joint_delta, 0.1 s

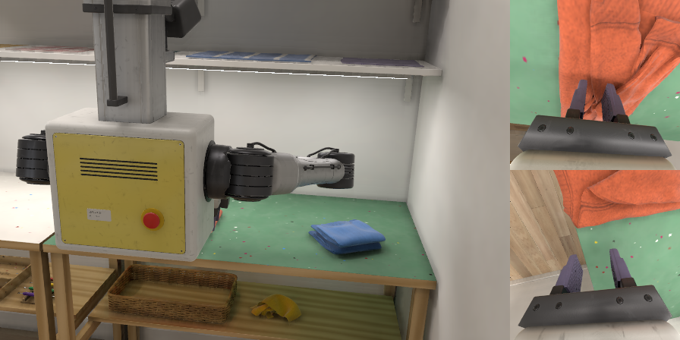R joints 77 35 -92 136 67 -86 11, 346 -80 889, 14 11 -98, 99 0 14, 46. L joints 73 23 -88 90 75 -85 71, 532 60 824, 0 0 -100, 6 -100 0, 27. Torso joints 356. Base. Camera -984 -388 1456, 95 13 -29, 14 -99 3

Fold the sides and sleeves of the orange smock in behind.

L486495495487487512503503 B500500500
